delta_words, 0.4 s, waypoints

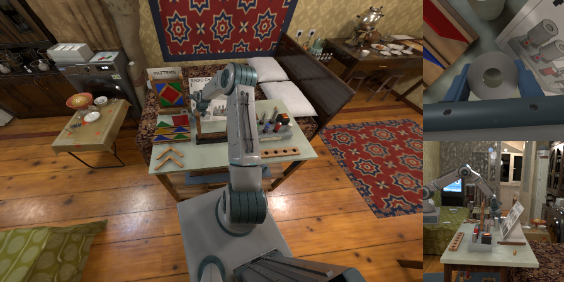R -100 698 705, -28 94 18, 53 0 85, 54. Base. Camera 767, 0 81 59, 100 0 0

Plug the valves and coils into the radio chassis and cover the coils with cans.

R right 21 up 74 away 6 cw 4 close 10 B500500500
